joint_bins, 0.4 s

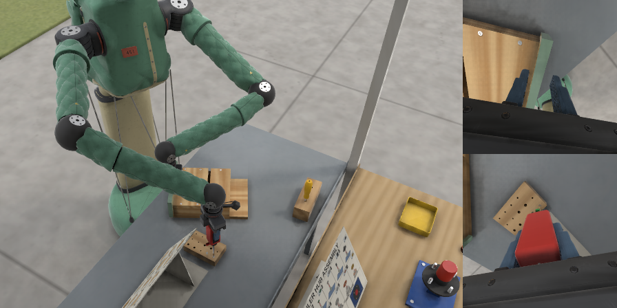R joints 93 26 -115 73 -81 68 -38, 938 -147 210, 0 0 -100, 99 -12 0, 42. L joints 70 15 -93 104 69 -86 -127, 614 -147 154, -1 0 -100, -60 -80 0, 35. Torso joints 851. Base. Camera 1763 -688 1612, -57 42 -71, 58 81 2

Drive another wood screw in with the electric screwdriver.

128 127 128 127 128 129 127 74 128 128 128 128 128 128 128 80 128 128 128 128
